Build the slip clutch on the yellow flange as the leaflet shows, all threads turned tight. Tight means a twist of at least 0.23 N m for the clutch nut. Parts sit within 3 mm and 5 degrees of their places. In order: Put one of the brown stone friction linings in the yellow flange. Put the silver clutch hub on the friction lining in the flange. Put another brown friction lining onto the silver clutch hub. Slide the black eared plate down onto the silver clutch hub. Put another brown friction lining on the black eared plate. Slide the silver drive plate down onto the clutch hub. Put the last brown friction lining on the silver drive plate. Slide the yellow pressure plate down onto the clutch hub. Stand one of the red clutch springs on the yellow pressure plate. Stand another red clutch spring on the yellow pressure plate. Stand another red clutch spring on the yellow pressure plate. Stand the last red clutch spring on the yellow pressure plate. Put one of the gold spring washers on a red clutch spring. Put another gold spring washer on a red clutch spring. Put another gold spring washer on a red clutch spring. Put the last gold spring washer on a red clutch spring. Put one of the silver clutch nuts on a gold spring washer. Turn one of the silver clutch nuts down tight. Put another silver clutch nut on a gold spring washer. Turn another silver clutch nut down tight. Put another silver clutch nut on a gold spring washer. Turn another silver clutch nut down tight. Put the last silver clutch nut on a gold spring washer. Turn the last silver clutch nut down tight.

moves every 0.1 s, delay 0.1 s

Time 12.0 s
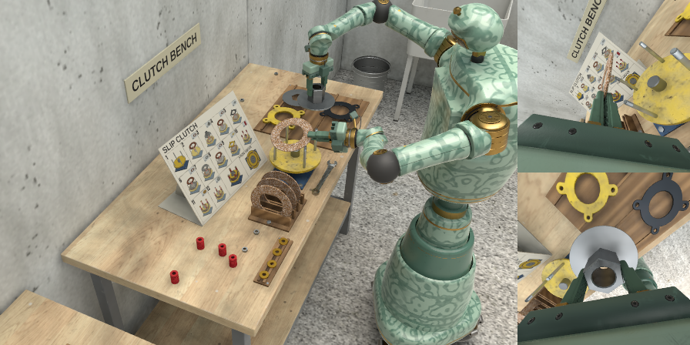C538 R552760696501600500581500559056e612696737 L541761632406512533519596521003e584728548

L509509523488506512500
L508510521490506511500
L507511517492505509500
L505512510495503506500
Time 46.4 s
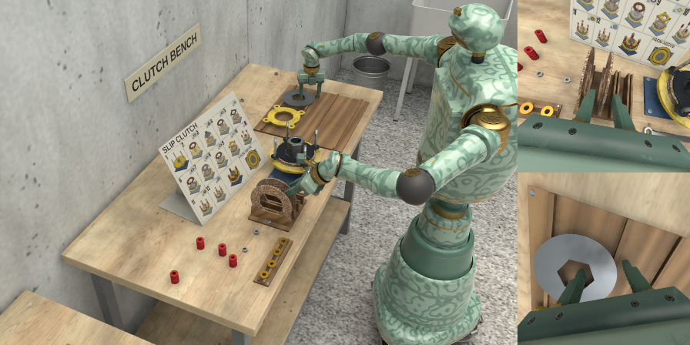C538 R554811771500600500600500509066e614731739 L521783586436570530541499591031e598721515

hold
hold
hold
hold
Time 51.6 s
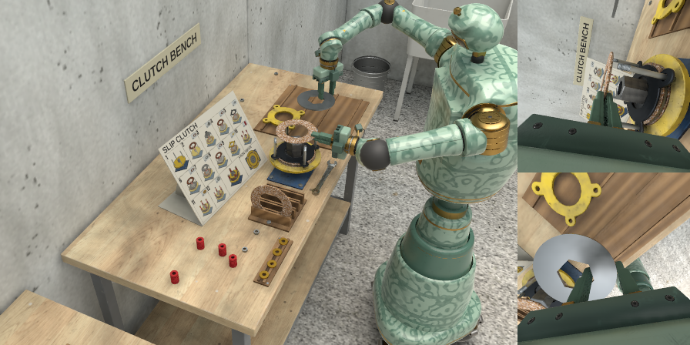C538 R563769703501600500581500558043e621701746 L544770644409500541501600501003e583731561

hold
hold
L500503499
L500507498
L501510499
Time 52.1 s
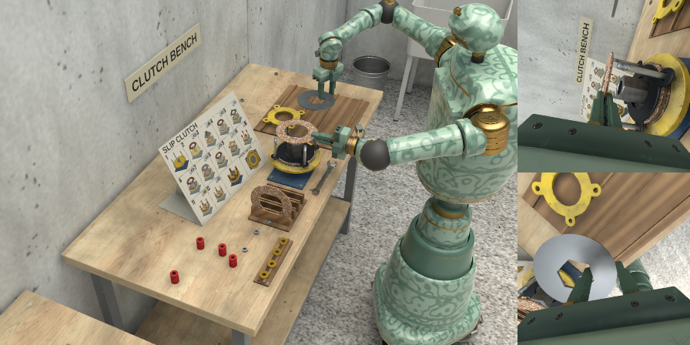C538 R563769703501600500581500558043e621701746 L544772644409500541500600501003e583732562

L501512499
L501520500
L501526500
L501526500499500498500
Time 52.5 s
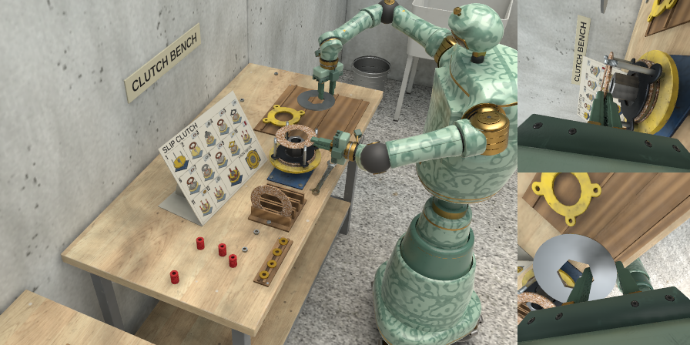C538 R563769703501600500581500558043e621701746 L544779643409500541500600501003e585737564

L501522499498500496500
L501516499498500495500
L501510500498500495510
L501504500498500497506
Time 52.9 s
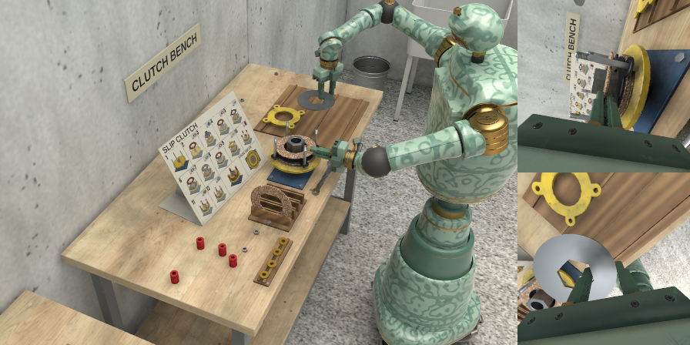C538 R563769703501600500581500558043e621701746 L544788643409506541506600498003e585739565

L501501500
hold
hold
hold
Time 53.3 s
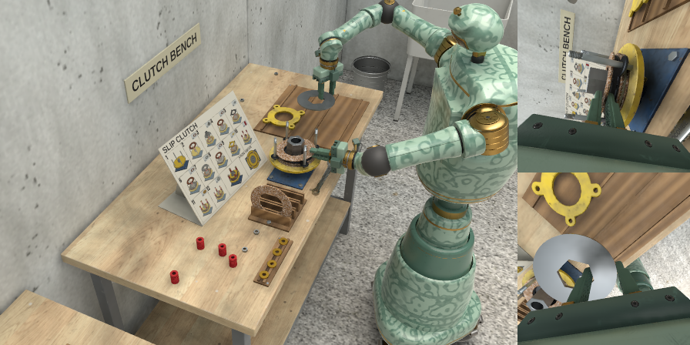C538 R563769703501600500581500558043e621701746 L544789643409508541508600497009e585739565

L502499499
L506499498
R500498499 L510499496
R498498495 L512499495
R495497489 L512499495
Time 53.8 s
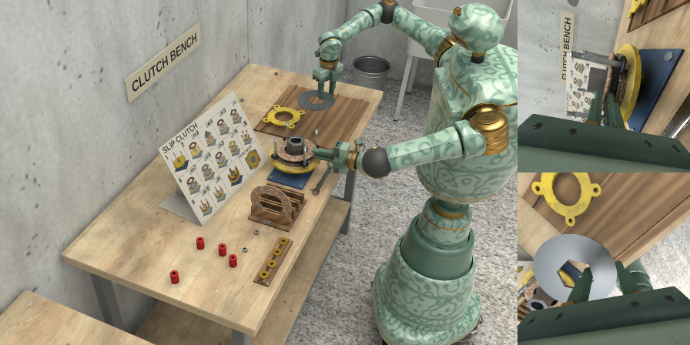C538 R563769702501600500581500558043e620701745 L547788642409508541508600497009e585740563

R491497479 L505500497
R487498469 L499501500
R483498460 L496501502
R480498456 L497499501
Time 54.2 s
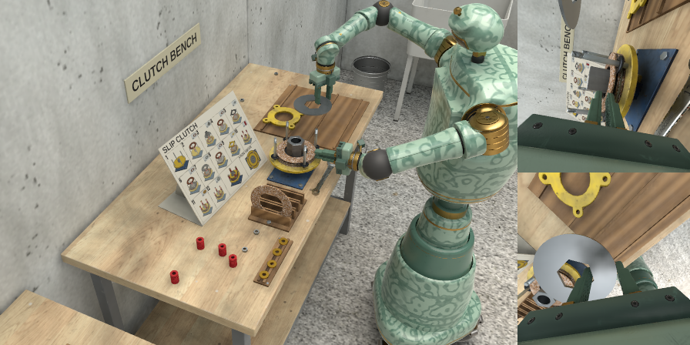C538 R557769691501600500582499558043e611701737 L548789642409508541508600497009e586741563

R479498453 L502496498501500501500
R480499452 L508492496502500502516
R480498453 L514484494502500504500
R481497455 L516476493502500505500
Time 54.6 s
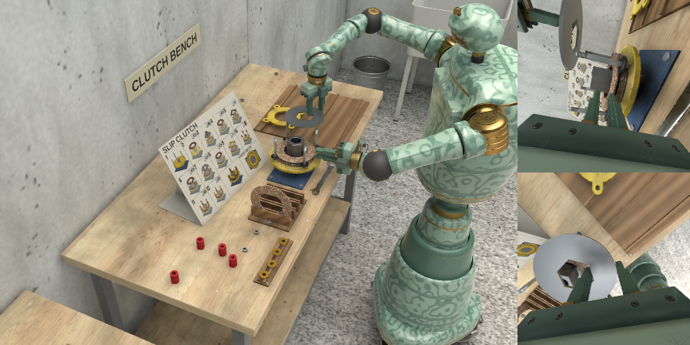C538 R548769671501600500581499558043e599701720 L550785641409505541505600499025e586741561

R483498461 L513477494502500505500
R486498469 L508483497
R491501480499500502500 L504491499
R496503490 L502497500
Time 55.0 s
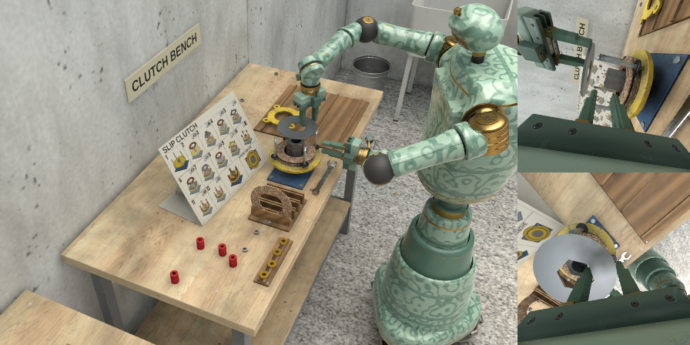C538 R542770657501600500581500558043e594703707 L554778639409500541501600501025e586740558

hold
R500499500
hold
hold
hold
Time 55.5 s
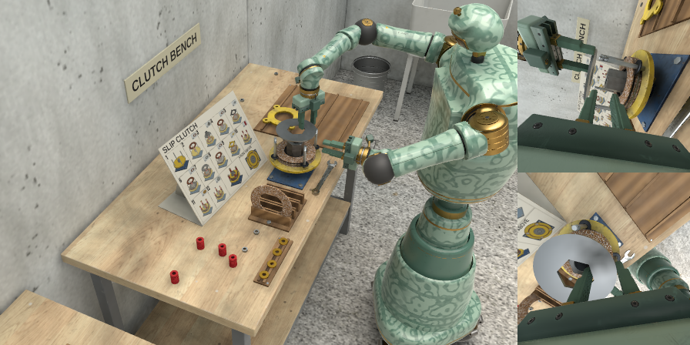C538 R542771656500600500581500558043e593704707 L554778639409500541501600501025e586740558

L501499500
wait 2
R501501500 L498499501
R501506500499500500500 L494500503
R500512500 L489500506
R500515500 L485499507
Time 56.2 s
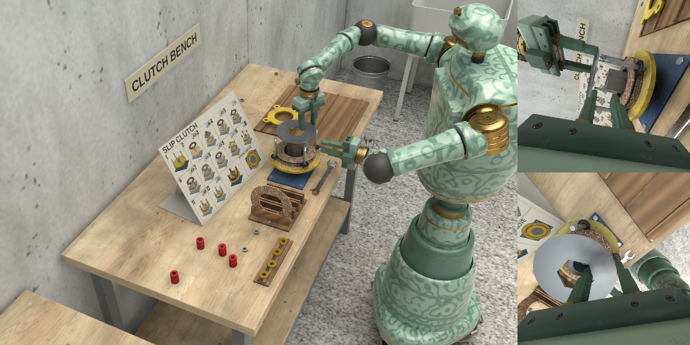C538 R542774656501600499581500558043e593706706 L551778640409500541500600501025e585739559

R500514500 L484499507
R501511500 L485499507
R501505500 L488499506
L492499504
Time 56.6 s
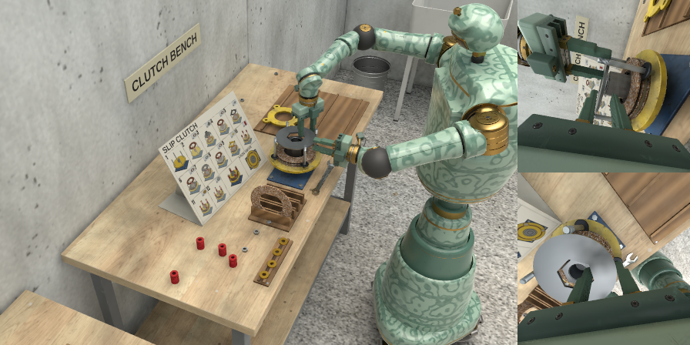C538 R542780657501600499581500558043e593709706 L545778643409500541500600501025e585737562

L497499502
hold
hold
L501499500500500500475
hold
